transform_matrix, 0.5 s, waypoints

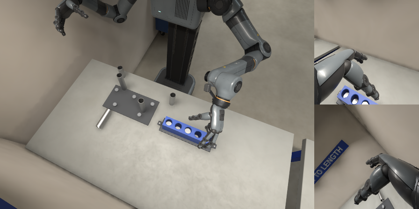R 499 -303 416, 52 84 -14, 85 -53 -5, 96, tips 17 -13 122, 29 106 123, 6 107 125, -18 107 121. L 655 347 242, 44 -48 -76, -74 -67 0, 96, tips 17 13 122, 29 -106 123, 6 -107 125, -13 -40 67. Base. Camera 885 301 906, -37 -21 -91, -45 89 -2
right matrix: 0.116 0.845 0.521 0.499 0.087 -0.532 0.843 -0.303 0.989 -0.053 -0.135 0.416; gripper: 0.096; thumb: 0.017 -0.013 0.122; index: 0.029 0.106 0.123; middle: 0.006 0.107 0.125; ring: -0.018 0.107 0.121
left matrix: 0.509 -0.739 0.441 0.655 -0.559 -0.674 -0.483 0.347 0.654 -0.001 -0.756 0.242; gripper: 0.096; thumb: 0.017 0.013 0.122; index: 0.029 -0.106 0.123; middle: 0.006 -0.107 0.125; ring: -0.013 -0.040 0.067
base: 0.000 0.000 0.000

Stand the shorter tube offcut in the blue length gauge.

left matrix: 0.584 -0.644 0.494 0.601 -0.487 -0.765 -0.422 0.307 0.649 0.006 -0.760 0.223; gripper: 0.078; thumb: 0.017 0.001 0.124; index: 0.028 -0.091 0.124; middle: 0.006 -0.092 0.125
